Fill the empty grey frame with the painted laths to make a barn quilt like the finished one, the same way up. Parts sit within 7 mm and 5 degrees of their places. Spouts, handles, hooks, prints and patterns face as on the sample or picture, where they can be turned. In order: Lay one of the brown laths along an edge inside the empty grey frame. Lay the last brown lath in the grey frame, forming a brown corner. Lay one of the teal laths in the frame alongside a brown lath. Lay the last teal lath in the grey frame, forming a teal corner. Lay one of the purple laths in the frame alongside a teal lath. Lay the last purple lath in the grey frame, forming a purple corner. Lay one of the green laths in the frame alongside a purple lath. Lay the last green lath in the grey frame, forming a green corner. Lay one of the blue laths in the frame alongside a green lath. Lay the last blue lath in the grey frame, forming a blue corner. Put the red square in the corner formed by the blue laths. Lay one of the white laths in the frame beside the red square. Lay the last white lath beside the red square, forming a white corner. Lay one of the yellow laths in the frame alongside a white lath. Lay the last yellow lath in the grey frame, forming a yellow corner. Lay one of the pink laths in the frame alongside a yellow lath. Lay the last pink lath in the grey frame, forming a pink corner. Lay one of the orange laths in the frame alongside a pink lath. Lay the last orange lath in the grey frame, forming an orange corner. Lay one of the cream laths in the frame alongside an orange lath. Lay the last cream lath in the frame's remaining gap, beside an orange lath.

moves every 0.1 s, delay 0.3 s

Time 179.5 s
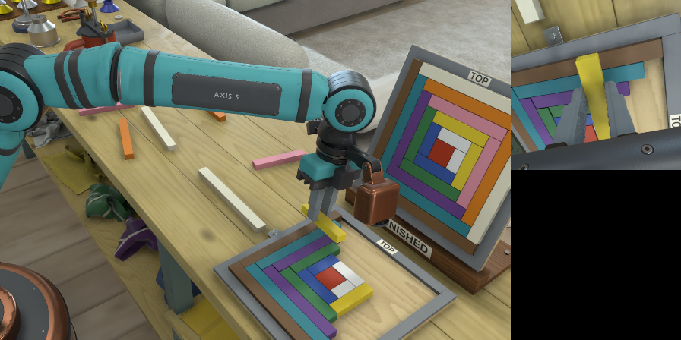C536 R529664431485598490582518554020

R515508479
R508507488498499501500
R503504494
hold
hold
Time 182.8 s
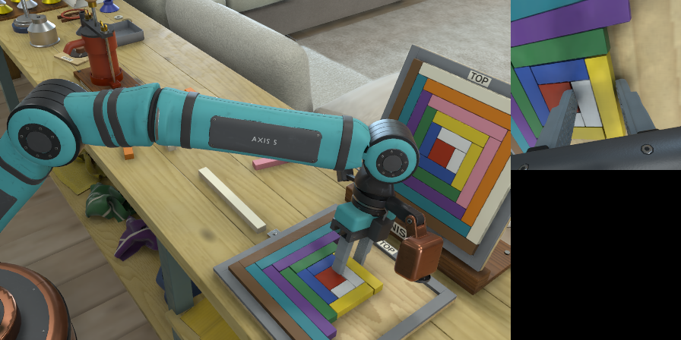C536 R539675412479597485578525557042

R494478506500496500500
R488477512501492499500
R480479522501486498500
R472484532502482497500
R466489541503479497500
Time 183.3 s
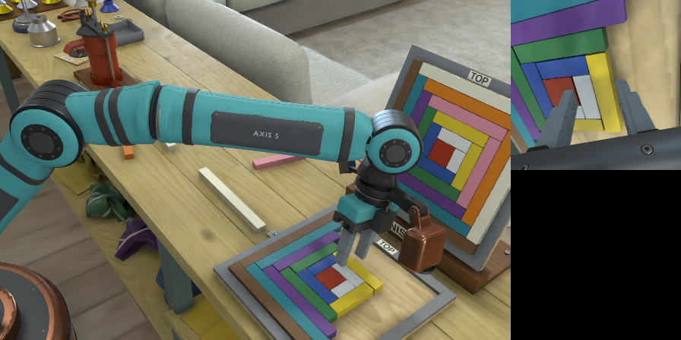C536 R539670414480597485577525559042

R462492546504478497500
R462495549504478497500
R463497552504478497500
R466499554504478497500
R469499557504478498500
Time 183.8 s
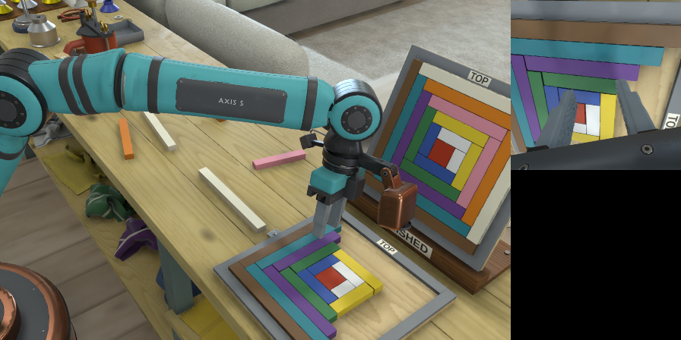C536 R529665427487598484560521577042

R474499559505479498500
R478499561505479499500
R483499562505479499500
R488500563505478499500
R493502564505478499500
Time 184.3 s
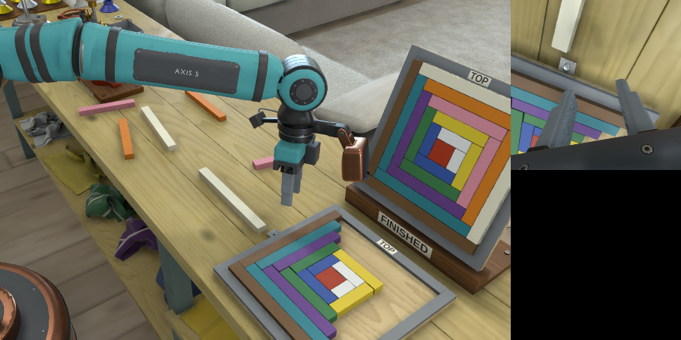C536 R514665453496599487529514595042

R497505564505478500500
R501507562505479500500
R504509557505479501500
R506511548505479501500
R506513539504480501500
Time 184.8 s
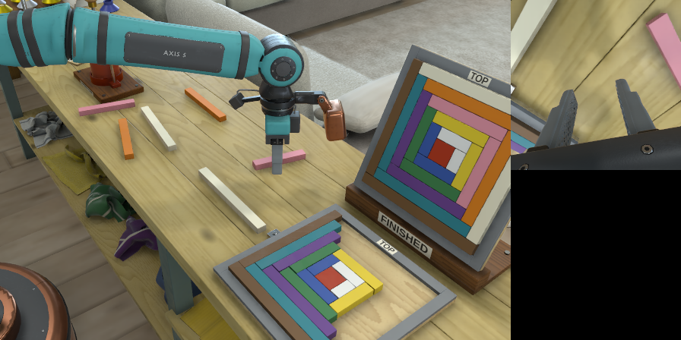C536 R510666478500600492500508600042

R504512527504484500500
R502511517503489500500
R500507508502494500500
hold
hold
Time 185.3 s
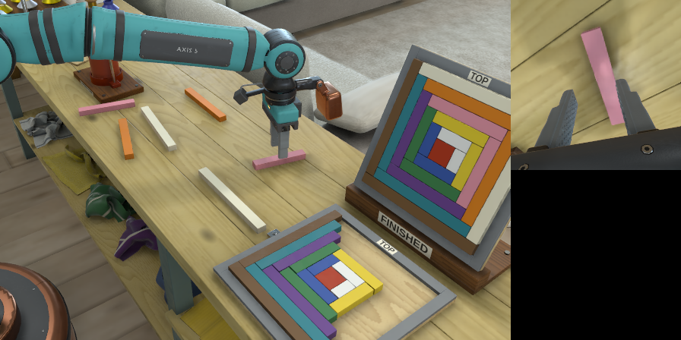C536 R512672498500600499468501595042

hold
R499504500
R499510500
R499513501
R499510501
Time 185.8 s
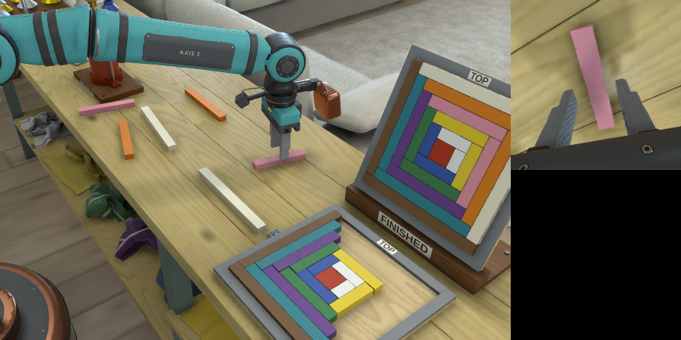C536 R512673500500600500465500594042

R499505500
R499501500
hold
hold
R499498500500499500460
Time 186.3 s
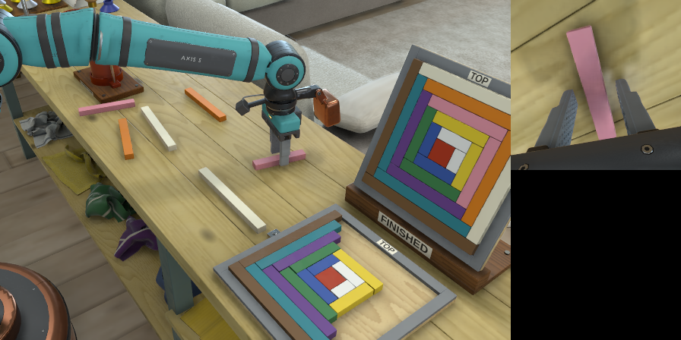C536 R512678500500600500465500594042

R499498500500499500460
R499499500500500500472
hold
R499497501
R499486501
R499472499
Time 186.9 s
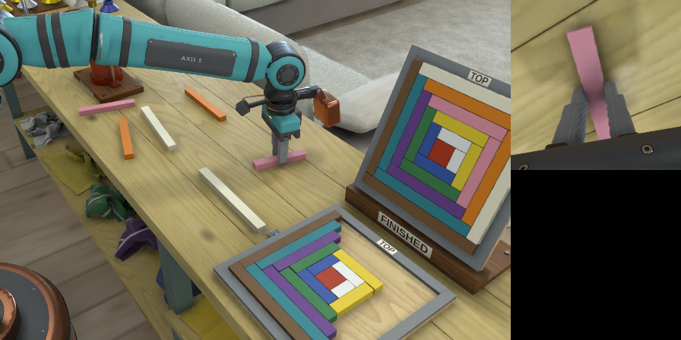C536 R512678500500600500464500593020

R499461492501499500500
R498458482502498501500
R500463468502497501500
R501470455503497501500
R504478443503497501500
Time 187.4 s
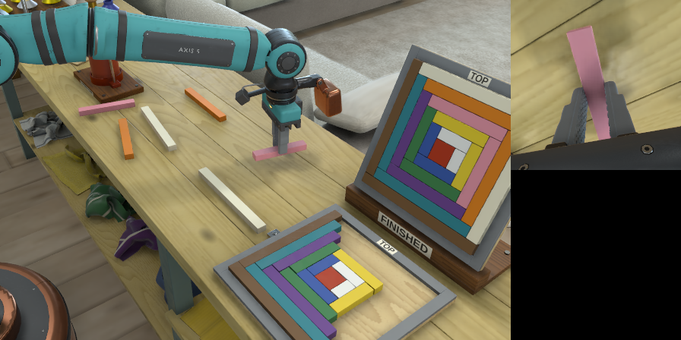C536 R513669498500600501464499593020

R505484436503496501500
R508489433503496501500
R509493432503496502500
R512496433503496502500
R514498433502496502500
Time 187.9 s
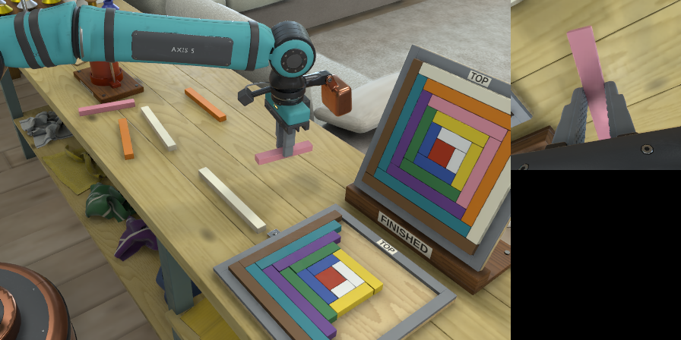C536 R514658477498600505459494591020

R516498433502496501500
R517498434502496501500
R519498435503496501500
R521499435503496502500
R522500435503496502500
